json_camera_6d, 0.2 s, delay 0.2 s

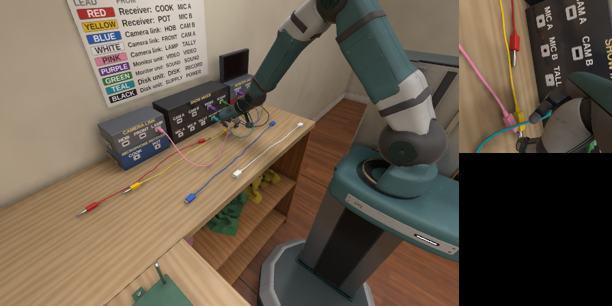R 5 -121 953, 13 40 91, -96 -16 21, 12, tips 15 27 124, 15 66 126, 6 43 74. Base. Camera 540, 0 -79 -62
{"arm": {"position": [0.005, -0.121, 0.953], "rotation": [-0.232, 0.900, -0.368, -0.964, -0.162, 0.213], "gripper": 0.012, "thumb": [0.015, 0.027, 0.124], "index": [0.015, 0.066, 0.126], "middle": [0.006, 0.043, 0.074]}, "base": [0.000, 0.000, 0.000]}

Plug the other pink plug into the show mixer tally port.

{"arm": {"position": [-0.007, -0.146, 0.901], "rotation": [-0.203, 0.903, -0.380, -0.973, -0.141, 0.185], "gripper": 0.006, "thumb": [0.015, 0.033, 0.123], "index": [0.016, 0.060, 0.124], "middle": [0.006, 0.044, 0.074]}, "base": [0.000, 0.000, 0.000]}
